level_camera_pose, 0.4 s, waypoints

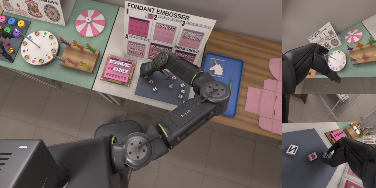R 16 882 282, 0 100 1, -99 0 -11, 7, tips 13 26 104, 13 53 105, 6 36 58, -8 34 52, -17 33 47. L -499 559 291, 0 100 0, 17 0 -99, 81, tips 13 10 103, 18 -89 104, 3 -90 105, -11 -90 102, -24 -88 86. Base. Camera 909, -1 98 20, 100 1 0
R504721321500600501401500489007t500500500i500500500m500500500r500500500l500500500 L375640323500600500517500401081t500500500i500500500m500500500r500500500l500500500 B500500500

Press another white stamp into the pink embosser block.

R501713321500600500400500501000t501511496i502488496m500500497r500500498l500500498
